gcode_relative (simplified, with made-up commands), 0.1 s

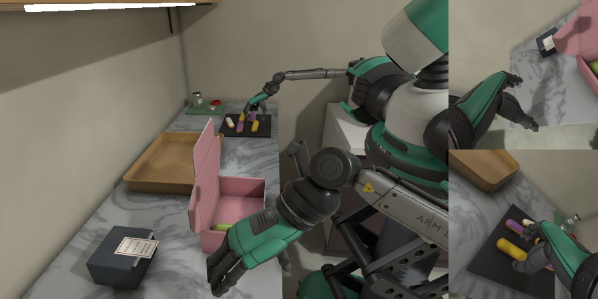R 336 -660 69, 0 -1 -100, 97 -23 0, 56, tips 15 11 124, 24 83 126, 6 82 126, -10 40 66, -21 39 60. L 485 257 184, 1 0 -100, -100 -5 -1, 96, tips 15 12 123, 21 -106 124, 4 -106 125, -13 -107 122, -28 -104 102. Base. Camera 523 535 564, -2 -88 -48, -100 5 -5

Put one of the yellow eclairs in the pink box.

T1 G91 G1 X-0.2 Y0.1 Z-0.8 A0.0 B0.0 C0.0 S53.0
T1 M100 (thumb) 0.0 3.8 0.0
T1 M100 (index) 0.0 -2.2 0.0
T1 M100 (middle) 0.0 -3.0 0.0
